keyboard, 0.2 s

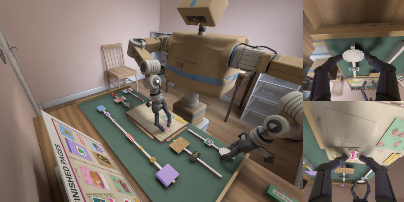R 79 480 539, 31 91 -28, 68 0 74, 28, tips 0 -23 146, 0 22 147. L 329 489 392, -28 90 32, -75 0 -66, 56, tips 0 36 146, 0 -36 147. Base. Camera 524, 1 52 85, 100 -2 0

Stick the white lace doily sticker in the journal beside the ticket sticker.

R> d1 r1 z2 index 0 -1 0 L> x16 thumb 0 0 -1 index 0 1 0
